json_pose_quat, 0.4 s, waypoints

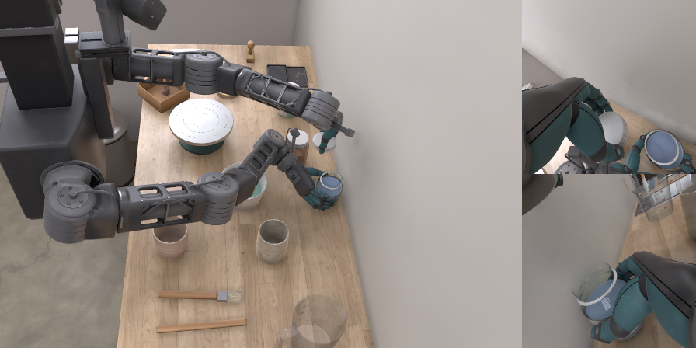R 703 -38 47, 89 -11 -44, -13 -99 -1, 68, tips 15 4 124, 21 86 125, 4 88 125, -13 90 122. L 677 8 205, -1 0 -100, -58 -81 1, 55, tips 14 -12 124, 22 -80 126, 4 -84 126, -13 -79 122. Base. Camera 252 -934 1249, 16 62 -77, 98 -17 7
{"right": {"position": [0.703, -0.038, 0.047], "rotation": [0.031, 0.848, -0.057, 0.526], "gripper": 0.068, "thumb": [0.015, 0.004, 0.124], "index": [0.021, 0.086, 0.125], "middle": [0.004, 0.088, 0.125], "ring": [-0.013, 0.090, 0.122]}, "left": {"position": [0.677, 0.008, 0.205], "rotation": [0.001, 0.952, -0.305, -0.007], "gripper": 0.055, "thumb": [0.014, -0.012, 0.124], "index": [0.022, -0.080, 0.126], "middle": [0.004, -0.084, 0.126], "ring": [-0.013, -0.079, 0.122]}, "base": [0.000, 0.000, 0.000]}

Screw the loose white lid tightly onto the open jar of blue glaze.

{"right": {"position": [0.701, -0.037, 0.047], "gripper": 0.050, "thumb": [0.019, 0.055, 0.111], "index": [0.020, 0.060, 0.121], "middle": [0.004, 0.073, 0.123], "ring": [-0.013, 0.083, 0.122]}, "left": {"position": [0.678, 0.008, 0.205], "gripper": 0.040, "thumb": [0.017, -0.046, 0.116], "index": [0.020, -0.063, 0.123], "middle": [0.005, -0.069, 0.123], "ring": [-0.012, -0.074, 0.120]}}
